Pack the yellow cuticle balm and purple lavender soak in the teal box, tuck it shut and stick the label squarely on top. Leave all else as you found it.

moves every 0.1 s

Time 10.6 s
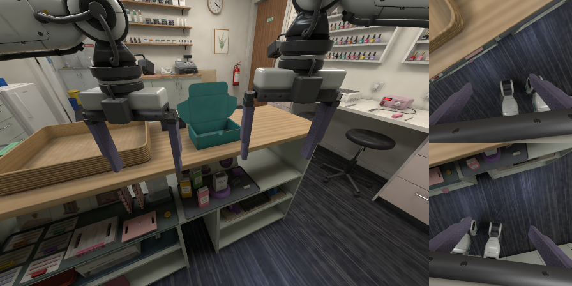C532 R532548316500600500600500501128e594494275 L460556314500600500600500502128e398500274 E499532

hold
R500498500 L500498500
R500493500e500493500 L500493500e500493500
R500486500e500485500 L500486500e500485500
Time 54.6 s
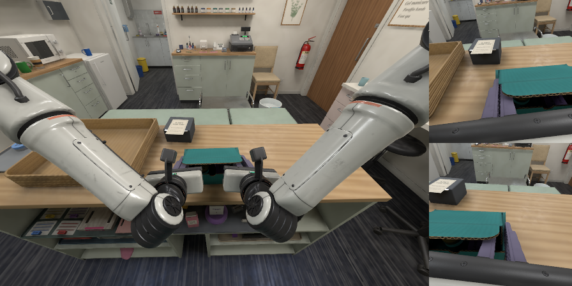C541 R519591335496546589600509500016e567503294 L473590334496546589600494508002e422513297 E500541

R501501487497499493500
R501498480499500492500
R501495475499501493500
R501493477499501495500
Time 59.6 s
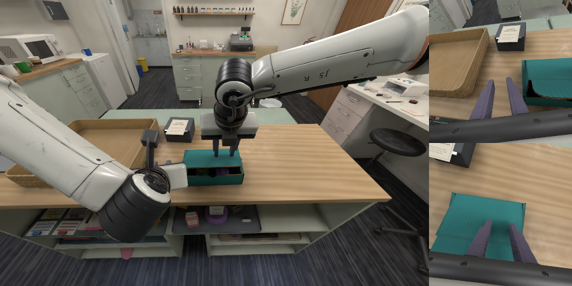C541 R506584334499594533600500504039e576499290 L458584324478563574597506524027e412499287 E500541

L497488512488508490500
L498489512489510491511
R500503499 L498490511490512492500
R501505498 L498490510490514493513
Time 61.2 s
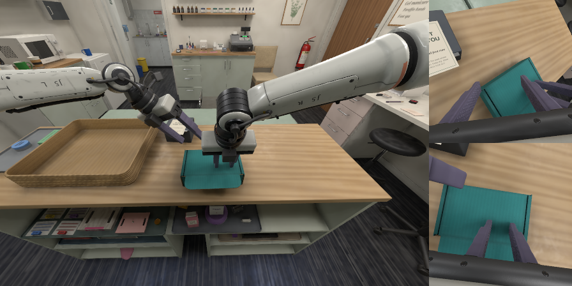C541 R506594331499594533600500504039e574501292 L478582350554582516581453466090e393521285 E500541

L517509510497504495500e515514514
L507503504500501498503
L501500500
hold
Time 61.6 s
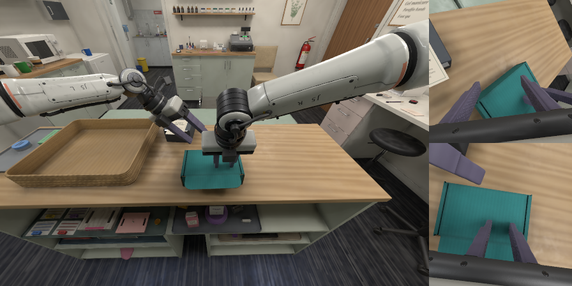C541 R506594331499594533600500504039e574501292 L485585354560579510576447464090e397525289 E500541

hold
hold
hold
L506507498500501500500
L513515496500503500500
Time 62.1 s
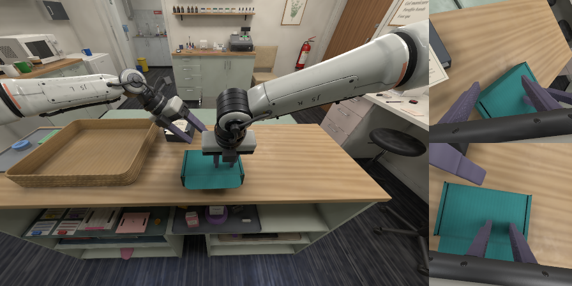C541 R506594331499594533600500504039e574501292 L486586354560579510576447463093e397525289 E500541

L519522495500505500500
L521525495501505500500
L520523494501504500500
L516519494501503500500
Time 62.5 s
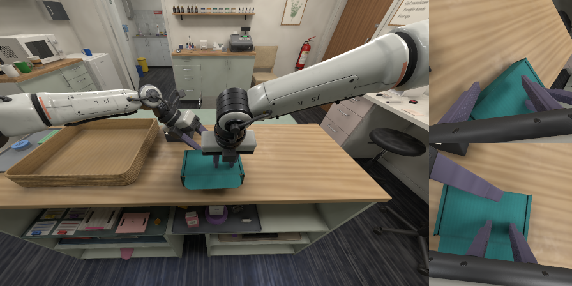C541 R506594331499594533600500504039e574501292 L494596351561579506573447458093e402530293 E500541

L511514495
L508510496
L504505498
hold
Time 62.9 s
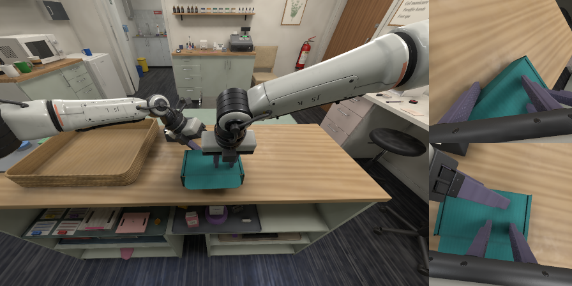C541 R506594331499594533600500504039e574501292 L498601350561579506573447456093e404532294 E500541

hold
R497498496 L500501499
R494495493
R491491490 L500501499
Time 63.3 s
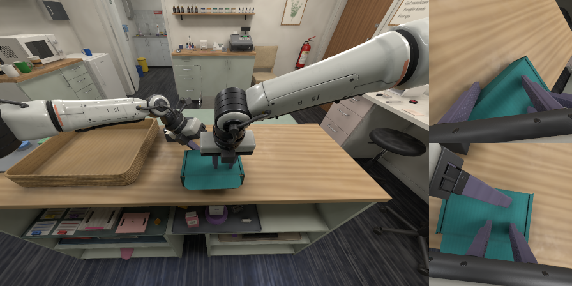C541 R505594329499594533600500504039e574501292 L498601349561579506573447456093e404532294 E500541

R490491486499500500500 L500501499500501500500
R490494479496500500500
R490497472493500500500
R490498469492500500500 L500501500500500500500
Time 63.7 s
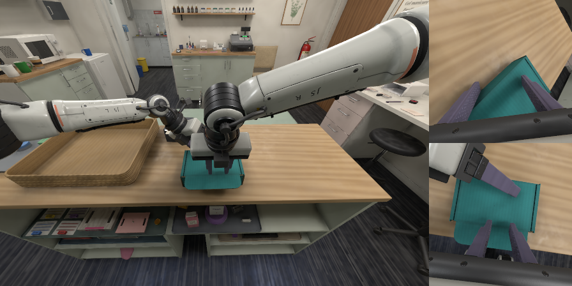C541 R501591320499596528600500504039e571499291 L498601349561579506572447456093e404532294 E500541

R491500470491500500500
R493505476492500500500
R495511484493500500500e493506504
R498518492494500499500e494508505
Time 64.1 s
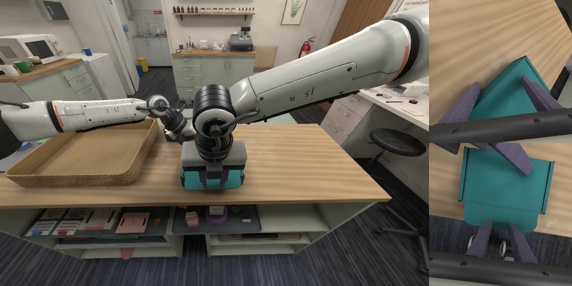C541 R498592310499598518600500504039e568500293 L498601349561579506572447456093e404533294 E500541

R499522498496500500500
R499523500497500500500
R500523500
R500522500
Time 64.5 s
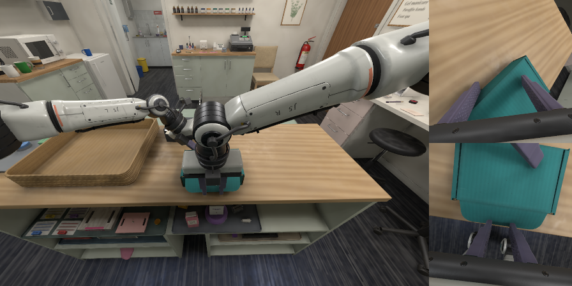C541 R497601310500599513600500504039e566505295 L498600349562579505572447456093e404533294 E500541

R501520501500499500500
R501514503503500500500 L500500500
R501510506507500500500 L500499500e502495501
R500504509510500501500 L501498500
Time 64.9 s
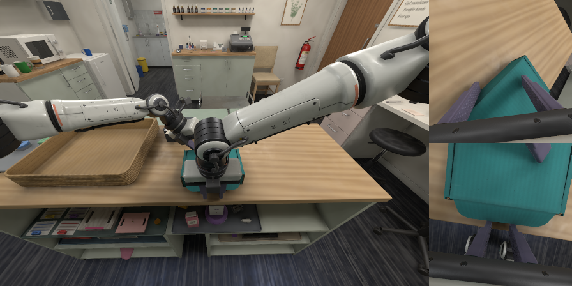C541 R497607310500599515600499504039e565506296 L498600349561579505572447456093e404532294 E500541

R500500511512500501500 L501496499
R499498511514500501500 L501496498
R499496512514500501500 L501497497
R499493510512500501500e488488494 L501497497
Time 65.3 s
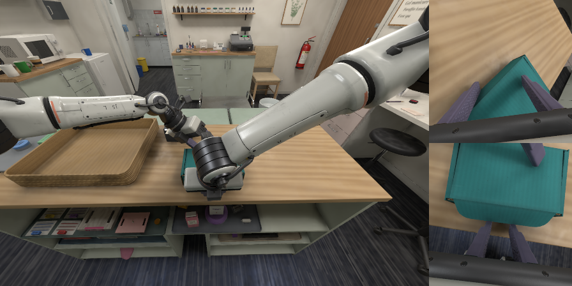C541 R497607313498594534600500505039e561502294 L498599350561579506572447455093e404531294 E500541

R499491509510501500500 L501497497
R500489508508501500500 L501496497
R500487507507500500500 L501497497
R500486505504500500500 L501497498
